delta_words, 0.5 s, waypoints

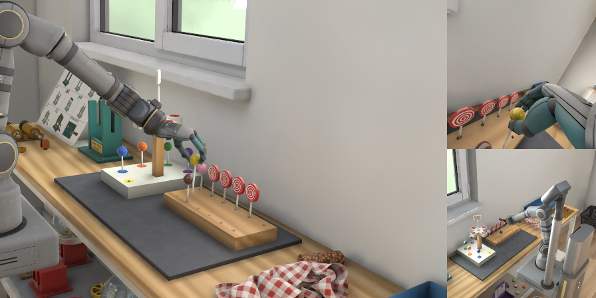R -48 373 1269, 43 87 25, 81 -25 -52, 21, tips 12 21 104, 18 55 105, 3 56 105. Base. Camera 546, 1 26 96, 100 -5 0

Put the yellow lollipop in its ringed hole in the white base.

R left 124 up 9 away 99 tipaway 1 ccw 15 tipright 1 close 14t500507498i500496499m500497499 B500500500
